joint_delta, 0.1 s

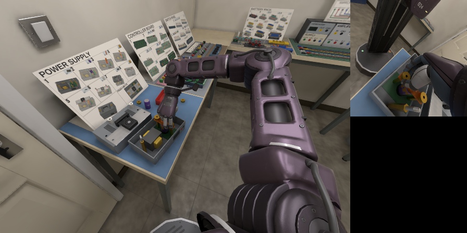R joints 110 52 -123 90 140 -80 -105, 429 -208 82, 0 1 -100, -63 78 1, 16, tips 12 24 104, 20 52 105, 5 53 105, -8 36 47, -19 35 42. Torso joints 600. Base. Head -31 46. Camera 121 -44 483, 60 -36 -72, -51 -86 0

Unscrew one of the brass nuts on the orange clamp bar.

R533564490567484608671501t500498500i499502500m501502500r500500500l500500500 B500500500
